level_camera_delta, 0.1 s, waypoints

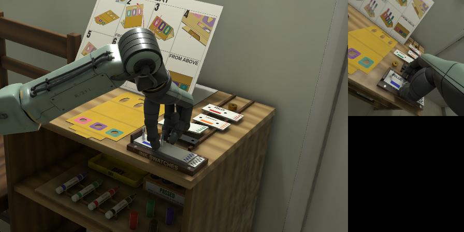R 18 498 925, 1 100 -1, 57 1 82, 29, tips 20 33 148, 30 81 150, 8 82 149, -14 50 72. Camera 537, 4 43 90, 100 -9 0

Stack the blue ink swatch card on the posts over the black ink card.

R500499500500501500516t500491501i500507501m500507500r500498507
